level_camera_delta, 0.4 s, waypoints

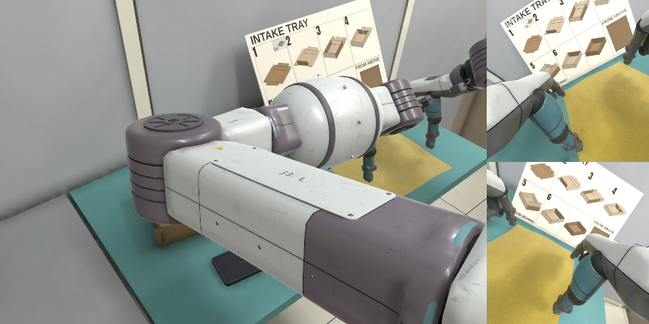R 411 658 900, -8 100 -6, -57 0 82, 77, tips 21 -7 153, 21 127 153, 8 54 93. L 235 661 785, 9 100 5, 59 -1 -81, 76, tips 22 6 153, 21 -127 153, 8 -54 93. Base. Camera 710, 0 65 76, 100 1 0

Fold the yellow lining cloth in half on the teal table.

R500508501500500500475t500519501i500484502m500500500 L503507501500500500476t500484500i500517502m500500500 B500500500
